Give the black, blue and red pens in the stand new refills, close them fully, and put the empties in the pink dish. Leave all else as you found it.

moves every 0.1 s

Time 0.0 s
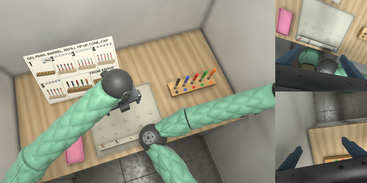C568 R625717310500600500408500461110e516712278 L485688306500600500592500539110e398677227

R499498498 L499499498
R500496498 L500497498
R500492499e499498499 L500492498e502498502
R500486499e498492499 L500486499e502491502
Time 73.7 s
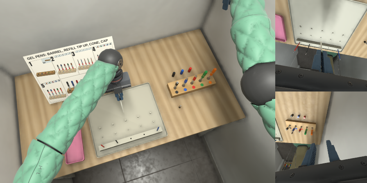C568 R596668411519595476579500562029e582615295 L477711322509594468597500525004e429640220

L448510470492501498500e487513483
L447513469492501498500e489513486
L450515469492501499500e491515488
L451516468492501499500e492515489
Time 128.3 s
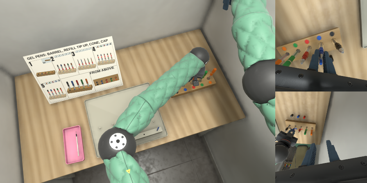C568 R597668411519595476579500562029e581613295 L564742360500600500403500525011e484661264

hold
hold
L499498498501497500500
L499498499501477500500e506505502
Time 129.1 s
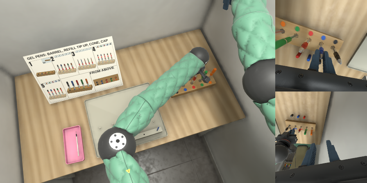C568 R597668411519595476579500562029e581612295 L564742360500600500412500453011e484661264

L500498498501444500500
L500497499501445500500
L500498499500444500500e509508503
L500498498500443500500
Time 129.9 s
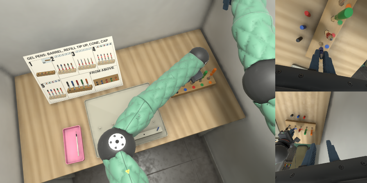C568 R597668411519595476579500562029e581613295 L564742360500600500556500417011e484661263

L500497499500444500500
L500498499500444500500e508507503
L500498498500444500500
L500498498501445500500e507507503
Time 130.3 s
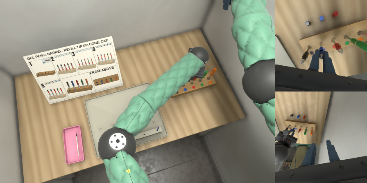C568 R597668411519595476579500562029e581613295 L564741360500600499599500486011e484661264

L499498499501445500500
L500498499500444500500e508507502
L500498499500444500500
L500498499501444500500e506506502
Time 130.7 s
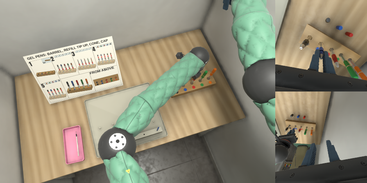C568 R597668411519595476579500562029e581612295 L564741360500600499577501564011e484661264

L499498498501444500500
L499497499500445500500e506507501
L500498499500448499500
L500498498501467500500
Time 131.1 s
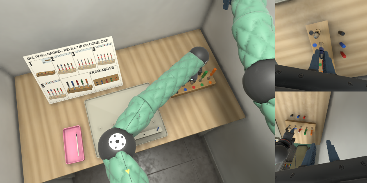C568 R597668411519595476579500562029e581612295 L564741360500600499507501600011e484662263

L499499498501488500500
hold
L500498499
hold
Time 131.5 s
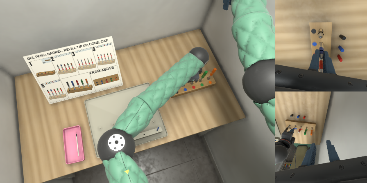C568 R597668411519595476579500562029e581613295 L564741360500600500496500600011e484662263

L500498499500500500514
L500498499500500500511e508503503
hold
hold
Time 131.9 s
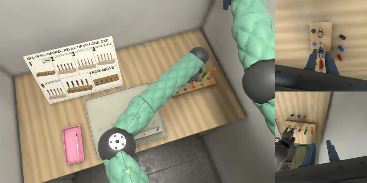C568 R597669411519595476579500562029e581613295 L564741360500600500496500600022e484661264

L499498498500504500500
L499498498500523500500
L499498498501544500500e507507503
L500498499501553500500
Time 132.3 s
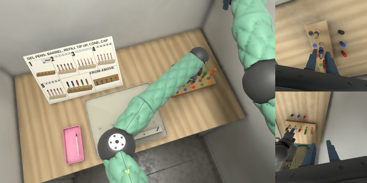C568 R597668411519595476579500562029e581613295 L564741360500600500530500596022e484661263

L500498499500555500500e508505503
L500499498500556500500
L500498499500555500500e508505503
L499498498500556500500
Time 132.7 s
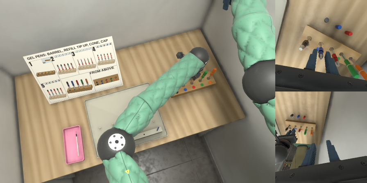C568 R597668411519595476579500562029e582613295 L564741360500600500591500543022e484661263

L500498498500555500500e508507502
L499499498500556500500
L500498499500556500500e509506503
L500499499500557500500
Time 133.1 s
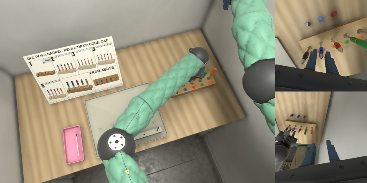C568 R597668411519595476579500562029e581612295 L564741360500600500593500463022e484661263

L500498499500557500500e508504503
L499498498500556500500
L499497499501555500500e507505503
L499498499501556500500
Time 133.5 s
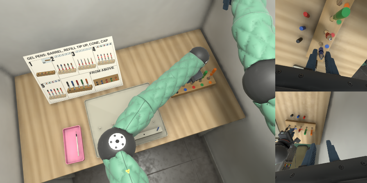C568 R597668411519595476579500562029e581613295 L564741360500600500534500406022e484660263

L500498498500555500500e508506503
L500499498500556500500
L500498499500556500500e509506503
L499499499500556500500
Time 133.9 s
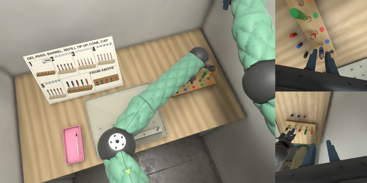C568 R597668411519595476579500562029e581613295 L564741360500600499453500412022e484661264

L500498498501556500500e507505503
L499499498501556500500
L499497499500556500500e508506503
L500498499500557500500
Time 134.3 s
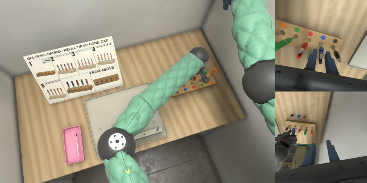C568 R597668411519595476579500562029e581613295 L564741360500600500403500476022e484660264

L500498498500551500478e508506503
L499499498500533500500
L500498499500512500500
hold
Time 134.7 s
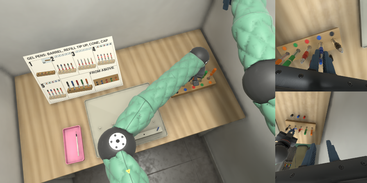C568 R597668411519595476579500562029e581613295 L564741360500600500403500525011e484660264

L500498499501496500500
L499498499501477500500
L499498498500456499500e507507503
L500498498500445499500
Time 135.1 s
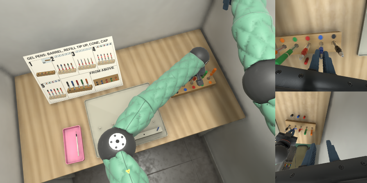C568 R597668411519595476579500562029e581613295 L564741360500600500400500492011e484660264

L500498499500444500500e508508503
L500498499500443500500
L500498499500444500500e508507503
L500498498500445500500
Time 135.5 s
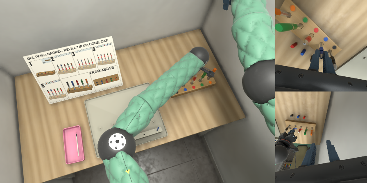C568 R597668411519595476579500562029e581613295 L564741360500600500439500421011e484661264

L500498498500444500500e508505503
L499498498501444500500
L500498499501444500500e508508503
L500499499500443500500e509509503
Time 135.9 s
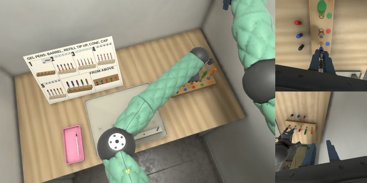C568 R597668411519595476579500562029e581613295 L564741360500600500517500401011e484661263

L500498499500443500500
L499498499500445500500e506507501
L499498499500445499500
L500498499501444500500e507505503
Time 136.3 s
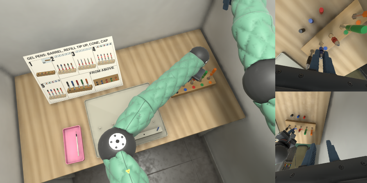C568 R597668411519595476579500562029e581612295 L564741360500600499585500447011e484661263

L500498498501444500500
L500498498500444500500e508507503
L499498499500444500500
L500498499501445500500e507505503
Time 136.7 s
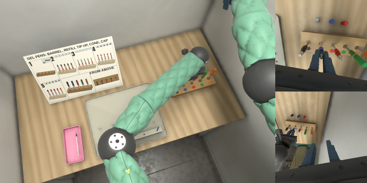C568 R597668411519595476579500562029e581612295 L564741360500600499596500527011e484661263

L500499498501444500500
L499498499500445500500e507507502
L499498499500444499500
L500498498501444500500e507508502
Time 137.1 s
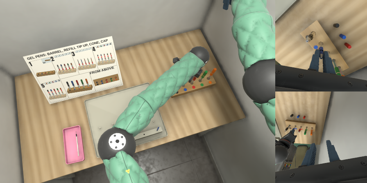C568 R597668411519595476579500562029e581613295 L564741360500600500544500590011e484661263

L500499498501449500500e507506503
L500498499500468500500
L500498499500488500500
hold
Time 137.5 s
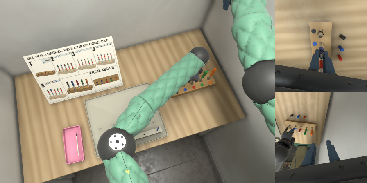C568 R597668411519595476579500562029e581613295 L564741360500600500496500600011e484661264

hold
hold
hold
L499498498
hold
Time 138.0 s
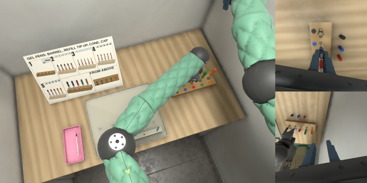C568 R597668411519595476579500562029e581613295 L564741360500600500496500600011e484661263

hold
hold
L499498498500500500514
L499498498500500500511
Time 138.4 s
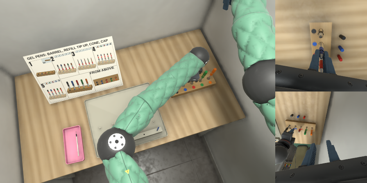C568 R597668411519595476579500562029e581613295 L564741360500600500496500600019e484661263

hold
hold
L500499499500512500500
L500499499500535500500e508508502
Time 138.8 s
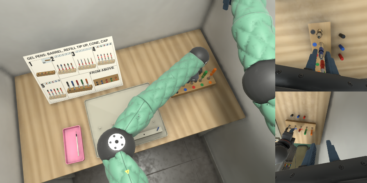C568 R597668411519595476579500562029e581613295 L564741360500600500510500600022e484661263

L500498498500550500500
L500497498500555500500e508506503
L499499498500556500500e507505503
L499498499500557500500
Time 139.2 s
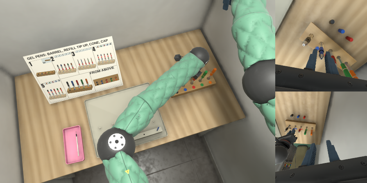C568 R597669411519595476579500562029e581613295 L564741359500600500579500561022e484661263

L500498499500555500500e508506503
L500498499500556500500
L500498499500556500500e509506503
L499499498500556500500
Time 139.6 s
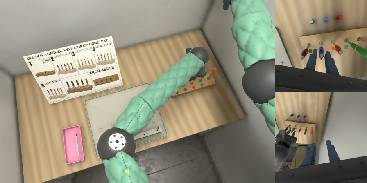C568 R597668411519595476579500562029e581613295 L564741360500600500598500482022e484661263

L499498498500556500500e508506503
L499499498500556500500
L500497499500556500500e508506503
L500498499500556500500e508505503
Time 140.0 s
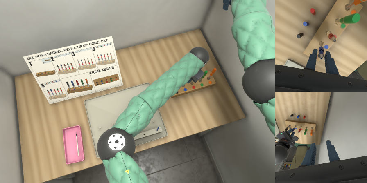C568 R597669411519595476579500562029e581613295 L564741360500600500552500415022e484661263

L500498499500556500500
L499498498500555500500e507505503
L499499498500556500500
L500498499500556500500e508506502
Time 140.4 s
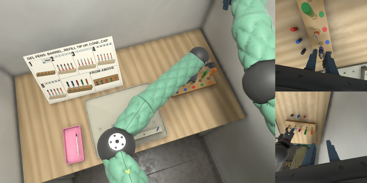C568 R597668411519595476579500562029e581613295 L564741360500600500472499404022e484660263

L500498499500555500500
L500498499501555500500e507506503
L499499498500555500500
L499497499500556500500e507507502
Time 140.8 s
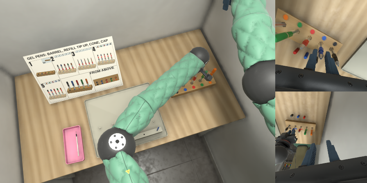C568 R597669411519595476579500562029e581614295 L564741360499600500410499456022e484660264

L500498499500556499500
L500499498500556500500e507505502
L499499497500542500478
L500496499500520500500
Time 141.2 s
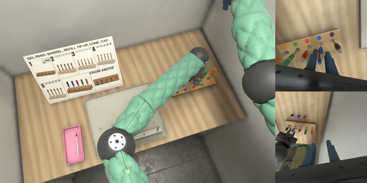C568 R597668411519595476579500562029e581613295 L563741360500600500403500523011e484660263

L500498499500505500500
hold
L499499498501488500500
L499499498501465500500e506506502
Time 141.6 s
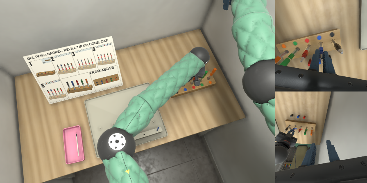C568 R597668411519595476579500562029e581613295 L564741359499600500401499511011e484660263

L500498499500450499500
L500498499500445500500e509508503
L500499499500444500500e508506503
L500498499501444500500
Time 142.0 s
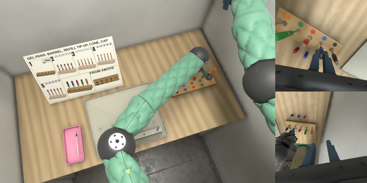C568 R597669411519595476579500562029e581613295 L564741360500600500424500435011e484660264

L499498499500443500500e507507502
L499498499500445500500
L499498498500444500500e507506503
L499498498501445500500
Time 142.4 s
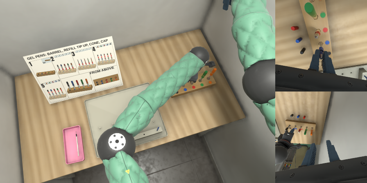C568 R597669411519595476579500562029e581613295 L564741360500600500498500400011e484660263

L499498499500444500500e507508502
L500498499500445500500
L500498498500444501500e509506503
L499498498500443501500
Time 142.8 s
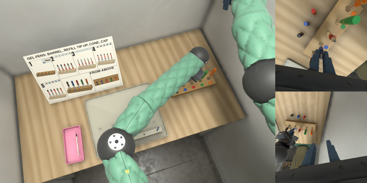C568 R597669411519595475579500562029e581612295 L564740360500600500571500430011e484660263

L499498499500443500500e507505503
L499498499500444500500
L499498498500445500500e507506503
L500498498500444500500
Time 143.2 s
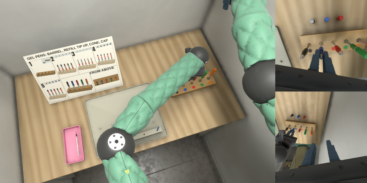C568 R597668411519595476579500562029e582613295 L564740360500600500600500507011e483660263

L500498498500443500500e508506503
L500498498500445500500
L500498498500443500500e508506503
L499498498500443500500
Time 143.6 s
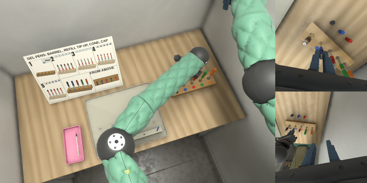C568 R597668411519595476579500562029e581613295 L564740360500600500562500579011e483660263

L500498499500445500500e509508503
L500498499500445500500
L500495498500458500500e507505503
L499491498500479500500e506501503
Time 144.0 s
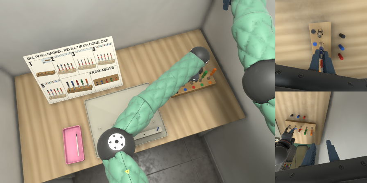C568 R597669411519595476579500562029e581613295 L564740359500600500498500600011e484660263

L499485499
L499484499
L500489498
L500493498
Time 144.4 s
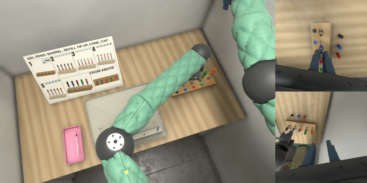C568 R597668411519595476579500562029e581613295 L564735359500600500496500600011e483658263

hold
hold
hold
L500490498
L500482497
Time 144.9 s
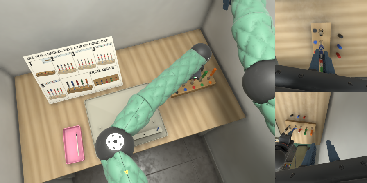C568 R597669411519595475579500562029e581613295 L564734359500600500496500600011e483657263

L502479491500502500500
L504484482500504500500
L507492471500506500500e492499496
L509503464500508500500e490504495
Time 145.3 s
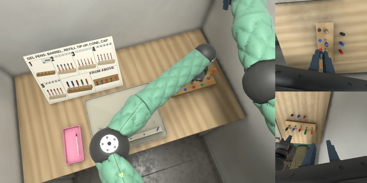C568 R597668411519595475579500562029e581613295 L565727353500600500502500600011e478653261

L510519464500510500500e492515495
L508535466499511499500e494525496
L506546473499510499500e498529497
L504555479500509500500e503535499
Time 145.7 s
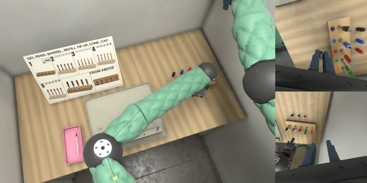C568 R597669411519595476579500562029e582613295 L569742339500600500517500599011e474660259

L502551486500508500500e504534498
L501550489500507500500e507534499
L500537494e508527500
L500529496e508523500
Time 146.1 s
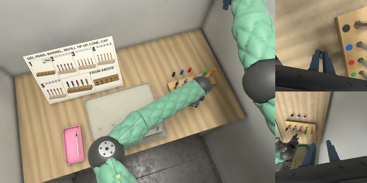C568 R597668411519595476579500562029e581613295 L570762335500600500526500597011e475670258

L500519498e508518501
L500511499
L500505499
hold
